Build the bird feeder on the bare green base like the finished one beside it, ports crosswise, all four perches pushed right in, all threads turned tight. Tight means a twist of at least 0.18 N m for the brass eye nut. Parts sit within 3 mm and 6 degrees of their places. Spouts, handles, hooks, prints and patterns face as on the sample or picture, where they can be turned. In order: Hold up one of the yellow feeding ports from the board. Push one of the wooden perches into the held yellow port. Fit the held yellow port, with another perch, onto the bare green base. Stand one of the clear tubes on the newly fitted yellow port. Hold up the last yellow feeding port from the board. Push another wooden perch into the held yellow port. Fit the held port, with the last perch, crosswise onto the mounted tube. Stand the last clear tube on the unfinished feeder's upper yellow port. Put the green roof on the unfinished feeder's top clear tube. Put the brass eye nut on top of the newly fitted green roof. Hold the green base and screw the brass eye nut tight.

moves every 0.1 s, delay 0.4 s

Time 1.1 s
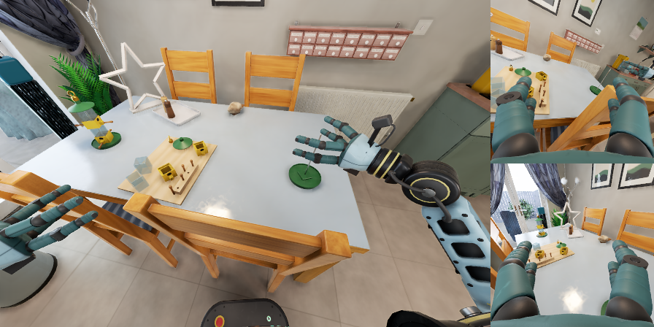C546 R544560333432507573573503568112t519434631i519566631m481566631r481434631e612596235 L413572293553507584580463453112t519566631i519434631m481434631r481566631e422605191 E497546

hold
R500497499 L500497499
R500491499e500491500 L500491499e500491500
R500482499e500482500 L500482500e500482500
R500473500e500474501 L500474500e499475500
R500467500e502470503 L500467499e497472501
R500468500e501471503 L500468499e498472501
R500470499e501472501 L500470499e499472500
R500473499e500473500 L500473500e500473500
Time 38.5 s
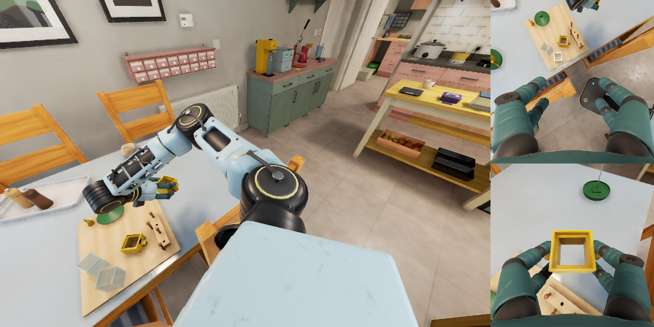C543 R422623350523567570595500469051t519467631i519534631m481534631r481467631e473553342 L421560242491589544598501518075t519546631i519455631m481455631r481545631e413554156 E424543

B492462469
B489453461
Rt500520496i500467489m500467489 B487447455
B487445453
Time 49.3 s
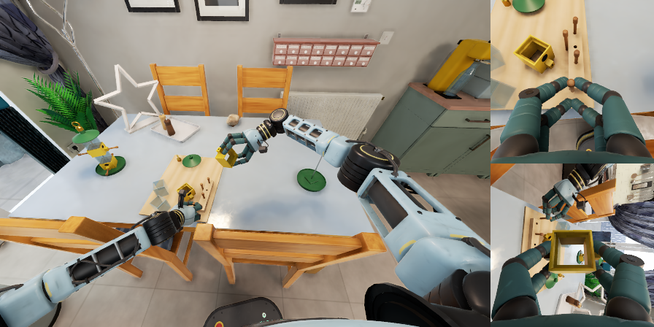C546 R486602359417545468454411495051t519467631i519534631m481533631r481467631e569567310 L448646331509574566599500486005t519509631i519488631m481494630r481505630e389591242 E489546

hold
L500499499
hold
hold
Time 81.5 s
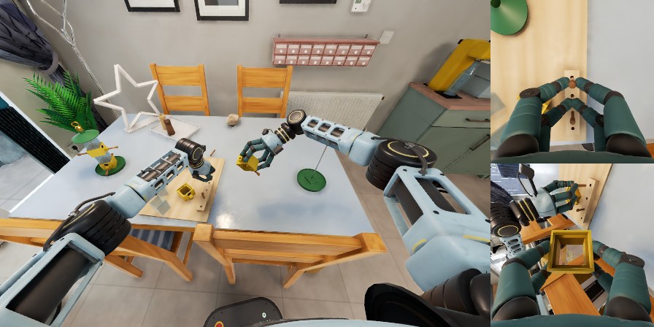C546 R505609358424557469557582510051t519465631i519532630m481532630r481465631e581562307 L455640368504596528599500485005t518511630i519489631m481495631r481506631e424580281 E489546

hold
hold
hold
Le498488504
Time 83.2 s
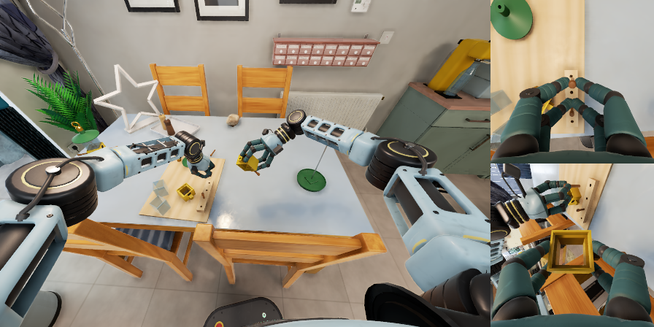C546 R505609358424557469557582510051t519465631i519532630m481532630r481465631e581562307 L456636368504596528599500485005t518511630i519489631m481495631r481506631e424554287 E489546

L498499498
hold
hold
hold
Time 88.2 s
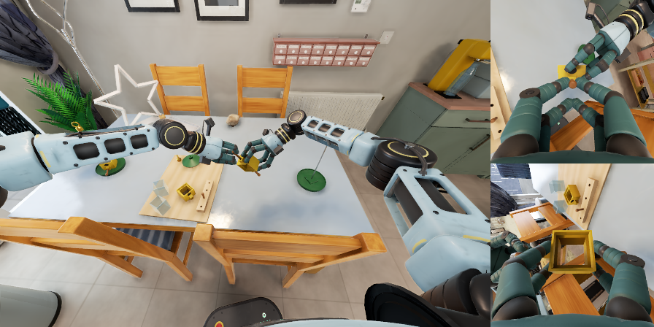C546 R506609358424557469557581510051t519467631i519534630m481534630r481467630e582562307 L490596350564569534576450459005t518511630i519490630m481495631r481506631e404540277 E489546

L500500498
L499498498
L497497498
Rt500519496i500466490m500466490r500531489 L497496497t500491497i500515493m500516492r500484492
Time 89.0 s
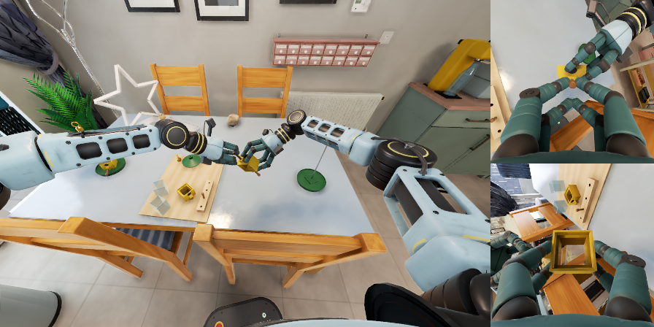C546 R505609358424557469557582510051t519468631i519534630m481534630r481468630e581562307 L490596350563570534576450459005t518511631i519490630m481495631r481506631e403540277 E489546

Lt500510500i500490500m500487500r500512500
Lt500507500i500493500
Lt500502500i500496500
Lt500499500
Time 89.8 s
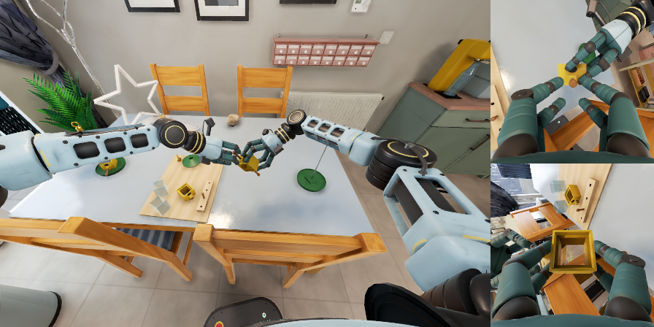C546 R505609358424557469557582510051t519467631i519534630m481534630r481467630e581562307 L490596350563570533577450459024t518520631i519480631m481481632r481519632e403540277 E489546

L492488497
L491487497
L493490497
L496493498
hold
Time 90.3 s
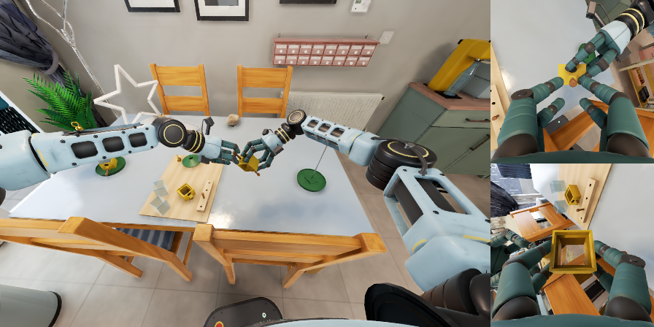C546 R505609358424557469557582510051t519467631i519534630m481534630r481467630e581562307 L489594350563570533577450459023t518520631i519480631m481480632r481520632e402539276 E489546

hold
hold
R507496500501499500500 L494494497502502502500t500506500i500494500m500494499r500506499
R514493502504497500500 L488488496504506504500t500518500i500482500m500482499r500518499
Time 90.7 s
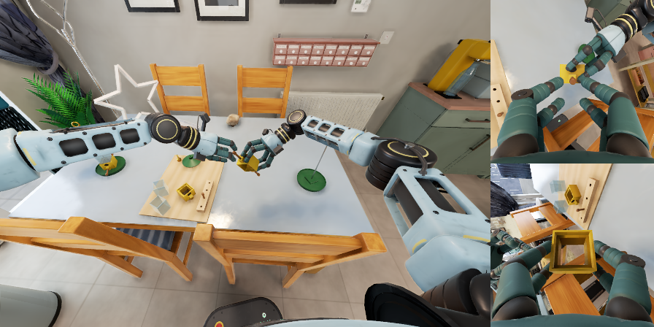C546 R505609358424557469557582510051t519467631i519534630m481534630r481467630e582562307 L487591349563570534576450459023t518520631i519480631m481480632r481520632e401539275 E489546

R523491504509493500500 L482485494509512509500t500520500i500480500m500480499r500520499
R528490504514488500500 L479486492512518514500m500485500
R530491504520483499500 L478490492516523519500i500492500m500492500r500508500
R529492503523479499500 L478494492517527522500
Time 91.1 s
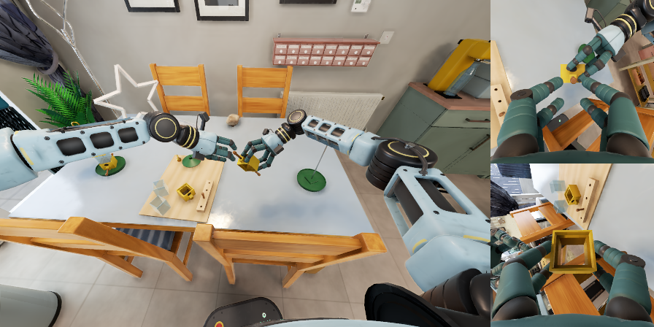C546 R507608358424557468557582511051t519467631i519534630m481534630r481467630e582562307 L485590349563570533577452457036t518527631i519475631m481475631r481525631e400538274 E489546

R527494503525476498500 L479497492517530523500e499494497
R525495502525474498500 L479500492517531523500e500494498
R523496502525473498500 L480502492516531523500
R522496501524473499500 L481503492515532522500
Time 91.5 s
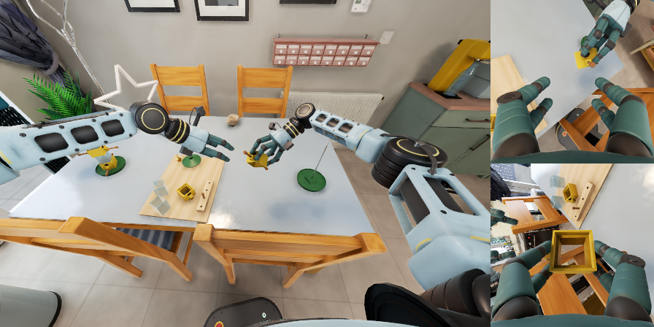C546 R516606360430564468553577536051t519467631i519534630m481534630r481467630e584560307 L478586347557576531570474434064t518541631i519460631m481460631r481540631e397537271 E489546

R521496501523472499500 L482504492514533522500
R520497501522471498500 L482505492513533522500
R519498501521471498500 L482506492513534522500
R519497502521470498500 L481507493512534522500e501497500
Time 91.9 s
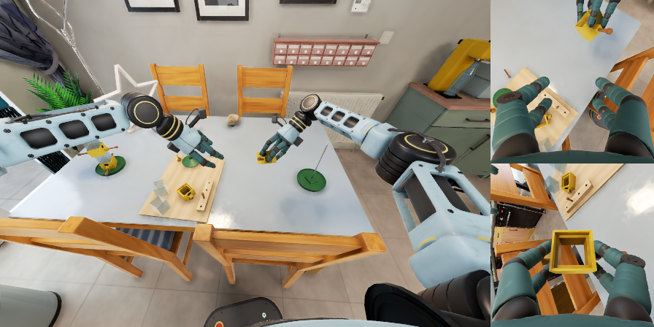C546 R525604361440574468538561570051t519467631i519534630m481534630r481467630e585557307 L471587345546584528545505411065t518541631i519460631m481460631r481540631e397535270 E489546

R519497502520469498500 L481507493511535522500e502496501
R519497502519469497500 L482508493509535522500e503495501
R519498502518468497500 L482508493508535521500
R519497502517468497500 L482509493507535521500
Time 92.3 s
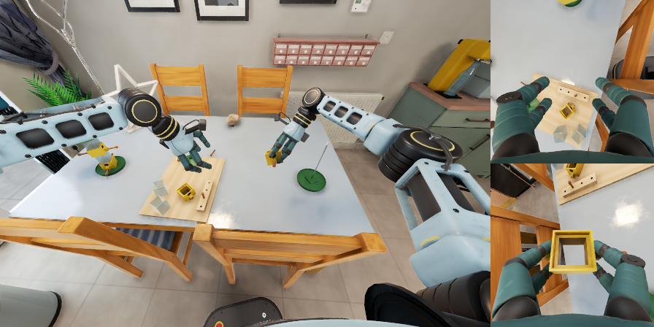C546 R532604362451582470512541591051t519467631i519534630m481534630r481467630e586555306 L465589342535590526505525403065t518541631i519460631m481460631r481540631e396535270 E489546

R518497502516467497500 L482509494507536521500
R518497503515467496500e498492501 L482510494506536521500
R518496503514467496500e497491501 L482511493504536521500
R518496503513467495500 L481511493503536521500
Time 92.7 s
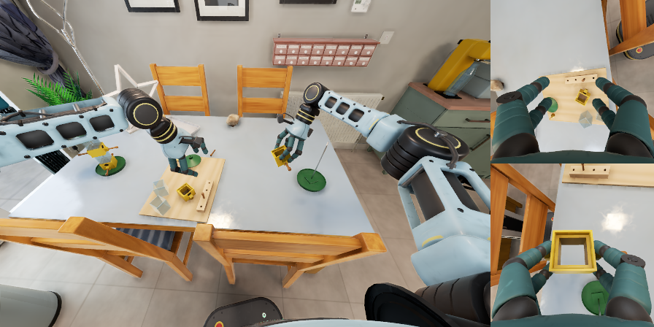C546 R539604364466590473475519595051t519467631i519534630m481534630r481467630e586553306 L458592340521595523456530416065t518541631i519460631m481460631r481540631e396534269 E489546

R518496503512466495500 L482512494502536521500e503497501
R518495504511466495500 L482512495501537521500
R518495504510465495500 L482513495500537521500
R518495504509465494500 L482513495499537521500
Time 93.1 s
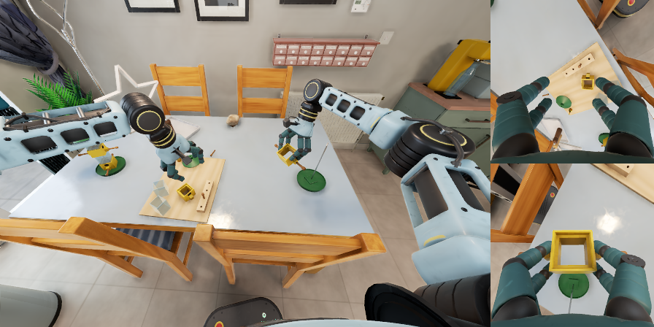C546 R545603365477595477446507584051t519467631i519534630m481534630r481467630e586550306 L453596339509597522424522439065t518541631i519460631m481460631r481540631e396534269 E489546

R517495504508465493500 L481513494498536521500
R517495504507465493500 L482514494497536520500
R517494504506465493500 L482514495496536521500e504499503
R517494504505465492500 L482515495495536521500e506497504
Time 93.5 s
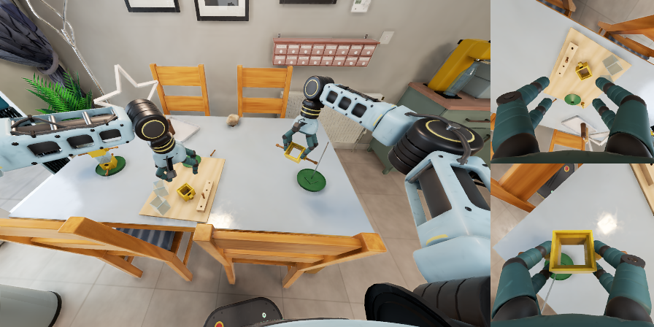C546 R551602367491598482418503557051t519467631i519534630m481534630r481467630e587549306 L446600338496597522403501476065t518541631i519460631m481460631r481540631e397533270 E489546

R516494504504466491500 L482515496494536521500
R516494504502466491500 L483516496493535521500
R515493504501467491500e498493500 L483517496492535521500
R515493504500469491500e498492500 L483517496491535521500
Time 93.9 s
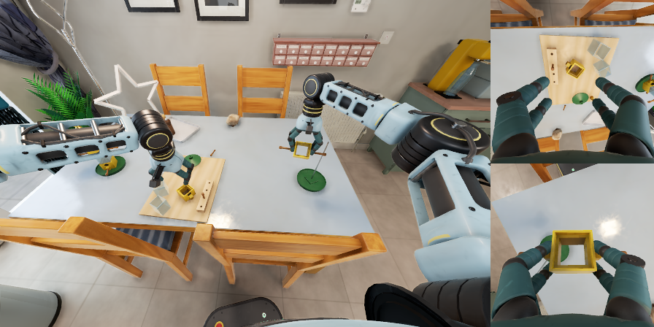C546 R557600369504599489402507521051t519467631i519534630m481534630r481467630e588547305 L440605336482596523404478517065t518541631i519460631m481460631r481540631e398533270 E489546

R514493504500470491500 L483518496490535521500
R513494503499471491500 L483518497489534522500
R511494503499475492500 L483519497488534522500
R510495502499479492500 L483520497487533522500e506511508
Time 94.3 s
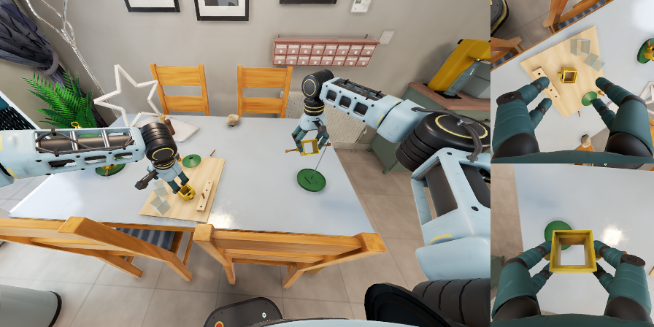C546 R563599371517598495403516484051t519467631i519534630m481534630r481467630e588545305 L434610336470592525426461555065t518541631i519460631m481460631r481540631e399533272 E489546

R508495502499482493500 L484521497486533522500e505514508
R507495501498484494500 L485521498487530521500e502520507
R505496501499489496500 L489515498490522515500e501516505
R502498499 Le500512503
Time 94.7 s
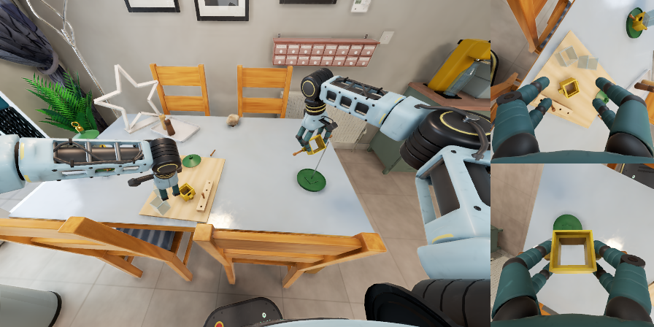C546 R567597373527596500414524456051t519467631i519534630m481534630r481467630e589544305 L429616335458586527464457582065t518541631i519460631m481460631r481540631e401534274 E489546

R500499499500498499500
L499500499500501501500
hold
hold
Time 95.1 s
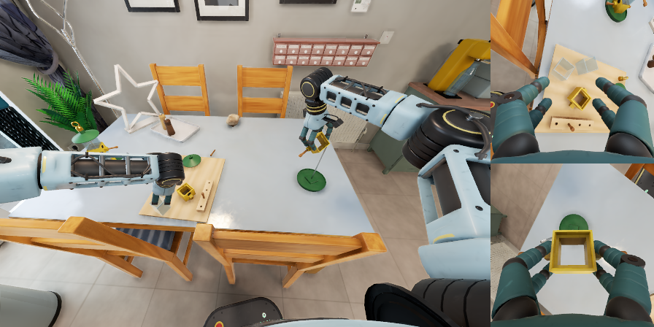C546 R569596373532595503422528444051t519467631i519534630m481534630r481467630e589543304 L425622335450581529496464593065t518541631i519460631m481460631r481540631e402539275 E489546

R502498499499496498500 L495508499495509507500e502508503
R504497500499491496500 L490516499490519514500e503515505
R505496500498488495500 L486524499486525519500e503524506
R506496501498486495500 L485526499485526520500e502529505
R507496501497484493500 L485529500485525520500e503531505
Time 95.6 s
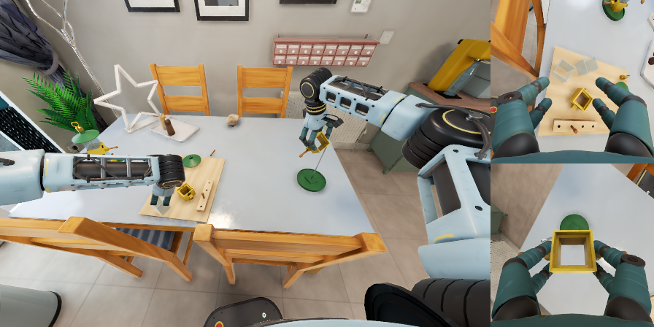C546 R569596374532595503423528443051t519467631i519534630m481534630r481467630e589543304 L424622335449581529497464593065t518541631i519460631m481460631r481540631e401540276 E489546

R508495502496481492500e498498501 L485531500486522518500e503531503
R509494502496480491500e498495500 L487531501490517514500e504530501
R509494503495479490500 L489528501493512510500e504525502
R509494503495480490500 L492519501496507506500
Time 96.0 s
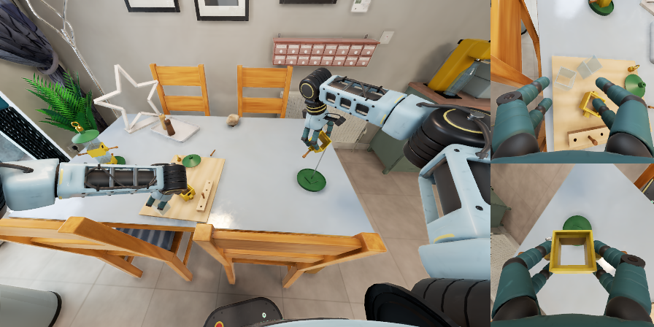C546 R571595374537593506432531433051t519467631i519534630m481534630r481467630e589542304 L420629335442575532528481594065t518541631i519460631m481460631r481540631e402548277 E489546

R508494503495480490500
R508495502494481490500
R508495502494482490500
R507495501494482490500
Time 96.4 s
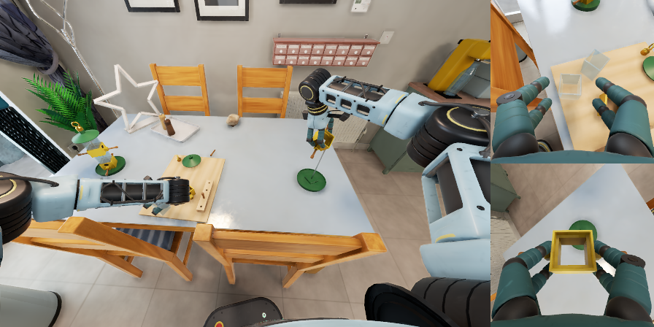C546 R574594376544589510453533418051t519467631i519534630m481534630r481467630e589541304 L416639336436569535547498589065t518541631i519460631m481460631r481540631e403556278 E489546

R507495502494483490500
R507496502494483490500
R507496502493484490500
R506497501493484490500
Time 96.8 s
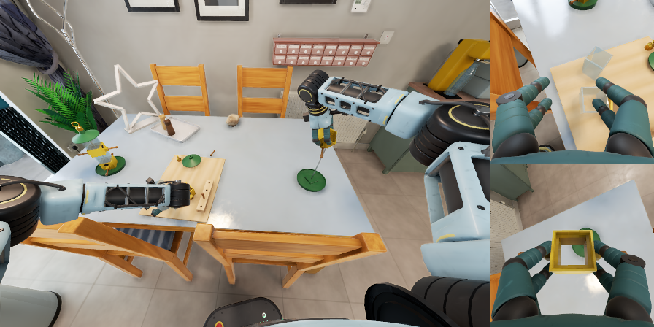C546 R577592377551585514475531408051t519467631i519534630m481534630r481467630e589540304 L415641336436568535548500588065t518541631i519460631m481460631r481540631e403557278 E489546

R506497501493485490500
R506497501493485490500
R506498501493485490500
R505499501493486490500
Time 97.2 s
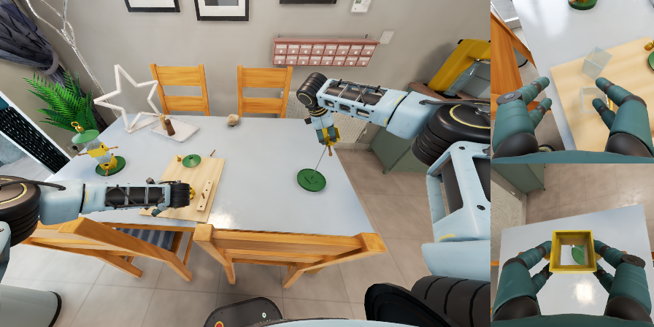C546 R580591378557580519496525403051t519467631i519534630m481534630r481467630e590540303 L415641336436568535548500588065t518541631i519460631m481460631r481540631e403557278 E489546

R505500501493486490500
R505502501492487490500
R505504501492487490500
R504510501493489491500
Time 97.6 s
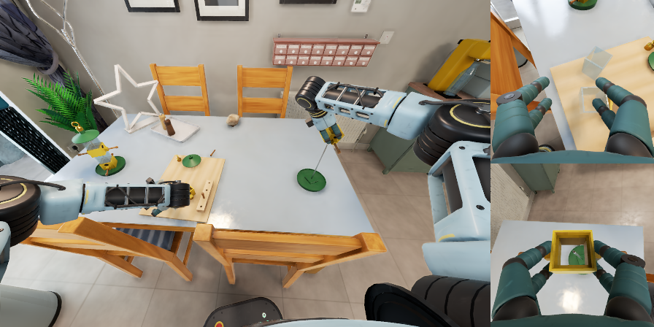C546 R582590379562575523515517403051t519467631i519534630m481534630r481467630e590539303 L415641336436568535548500588065t518541631i519460631m481460631r481540631e403557278 E489546

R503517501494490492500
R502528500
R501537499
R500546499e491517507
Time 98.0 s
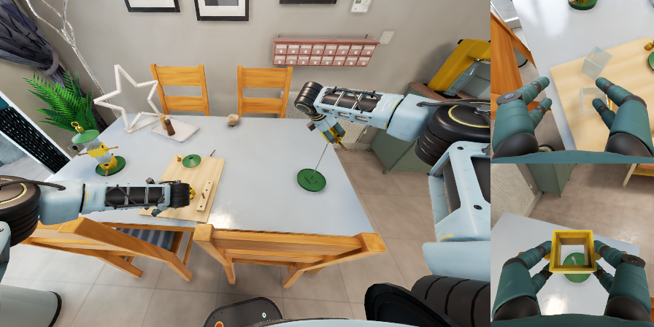C546 R584591380567570526531505405051t519467631i519534630m481534630r481467630e590540303 L415641336436568535548500588065t518541631i519460631m481460631r481540631e403557278 E489546

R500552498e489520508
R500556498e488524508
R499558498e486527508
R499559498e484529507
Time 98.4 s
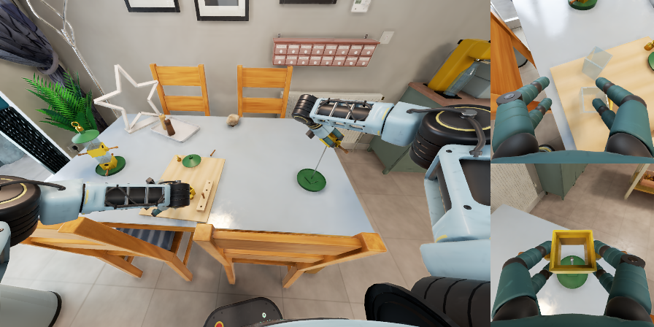C546 R584601381569567527538499407051t519467631i519534630m481534630r481467630e589544305 L415641336436568535548500588065t518541631i519460631m481460631r481540631e403557278 E489546

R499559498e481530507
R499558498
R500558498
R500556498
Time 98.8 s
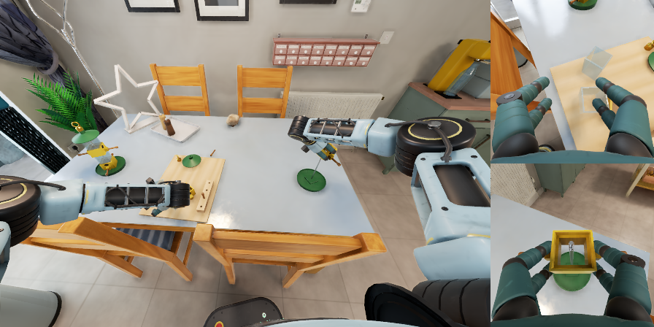C546 R584622381569567527538499407051t519467631i519534630m481534630r481467630e584552307 L415641336436568535548500588065t518541631i519460631m481460631r481540631e403557278 E489546

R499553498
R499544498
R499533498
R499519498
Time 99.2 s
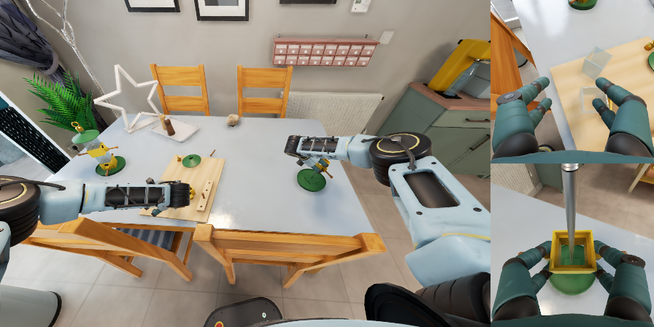C546 R584639381569567527537499407051t519467631i519534630m481534630r481467630e578563309 L415641336436568535548500588065t518541631i519460631m481460631r481540631e403557278 E489546

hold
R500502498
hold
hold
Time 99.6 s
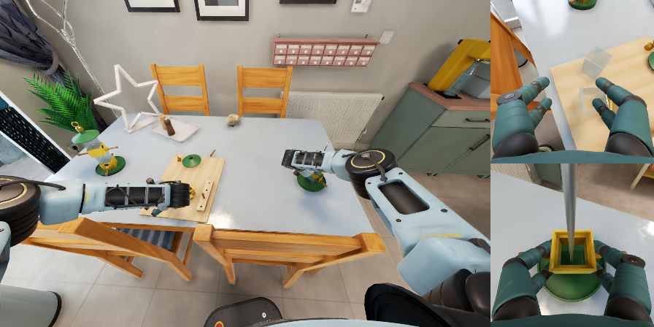C546 R584653380569567527538499407051t519467631i519534630m481534630r481467630e572572308 L415641336436568535548500588065t518541631i519460631m481460631r481540631e403557278 E489546

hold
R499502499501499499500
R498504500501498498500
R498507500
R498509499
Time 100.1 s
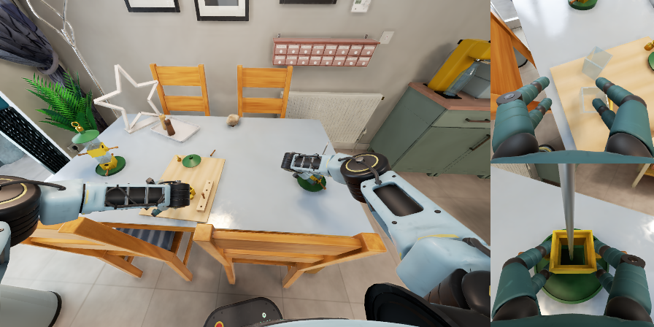C546 R584655380569567528538499407051t519467631i519534630m481534630r481467630e571572308 L415641336436568535548500588065t518541631i519460631m481460631r481540631e403557278 E489546

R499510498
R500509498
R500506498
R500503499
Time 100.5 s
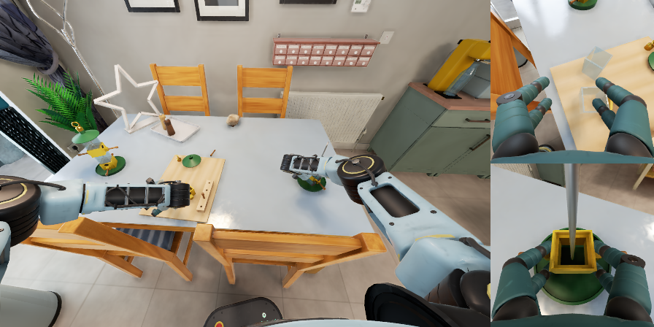C546 R584657381569566529539499408051t519467631i519534630m481534630r481467630e569574308 L415641336436568535548500588065t518541631i519460631m481460631r481540631e403557278 E489546

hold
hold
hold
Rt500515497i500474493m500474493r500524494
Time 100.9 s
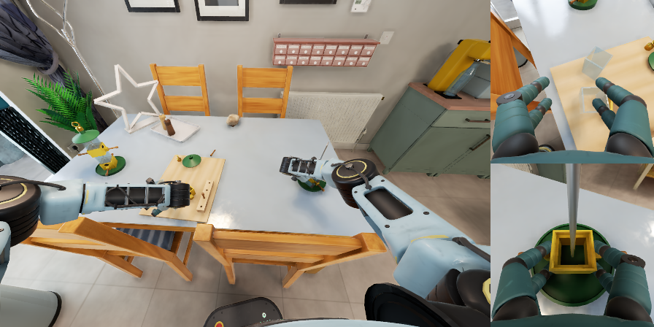C546 R584659381569566529539499408051t519467631i519534630m481534630r481467630e568577307 L415641336436568535548500588065t518541631i519460631m481460631r481540631e403557278 E489546

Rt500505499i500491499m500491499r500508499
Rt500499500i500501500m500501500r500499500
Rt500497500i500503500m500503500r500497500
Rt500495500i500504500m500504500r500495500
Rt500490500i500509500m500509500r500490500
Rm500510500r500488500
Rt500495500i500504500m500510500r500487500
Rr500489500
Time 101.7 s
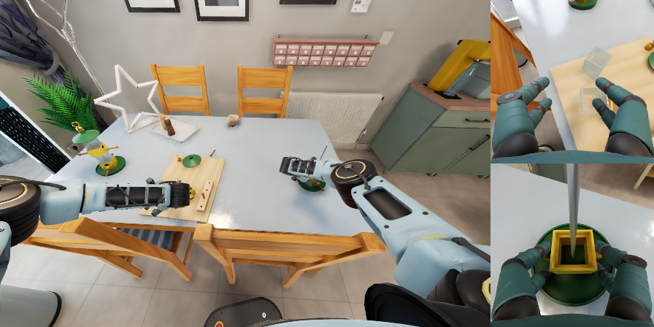C546 R584660381569566529539499408058t519464631i519538631m481538630r481466630e567577307 L415641336436568535548500588065t518541631i519460631m481460631r481540631e403557278 E489546

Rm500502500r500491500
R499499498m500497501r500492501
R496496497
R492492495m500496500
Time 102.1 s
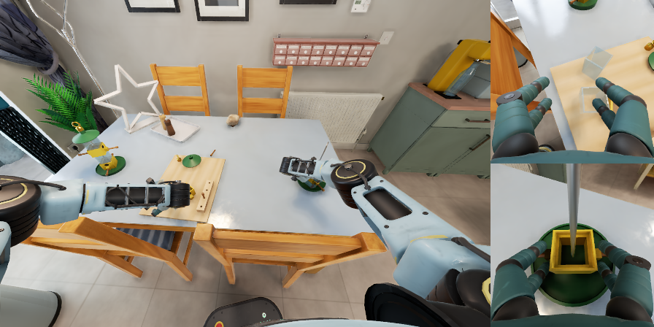C546 R584660381569566529539500408072t519456631i519544631m481547631r481457630e567577307 L415641336436568535548500588065t518541631i519460631m481460631r481540631e403557278 E489546

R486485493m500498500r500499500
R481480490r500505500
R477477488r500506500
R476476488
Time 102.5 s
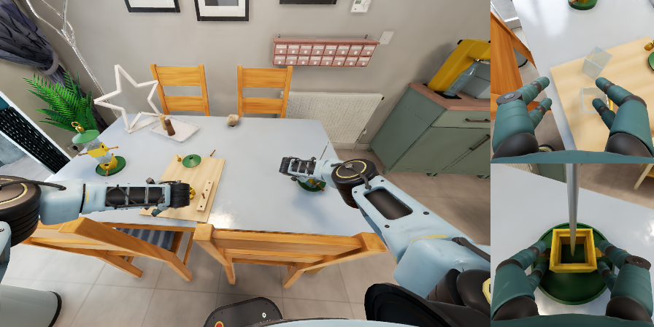C546 R583659380569566529539499408072t519456631i519544631m481545631r481450631e568576307 L415641336436568535548500588065t518541631i519460631m481460631r481540631e403557278 E489546

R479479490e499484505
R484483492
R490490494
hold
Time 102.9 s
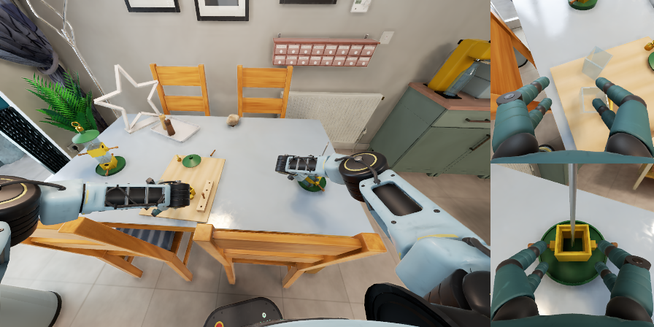C546 R576652377569566530540500408072t519456631i519544631m481544631r481455631e571570309 L415641336436568535548500588065t518541631i519460631m481460631r481540631e403557278 E489546

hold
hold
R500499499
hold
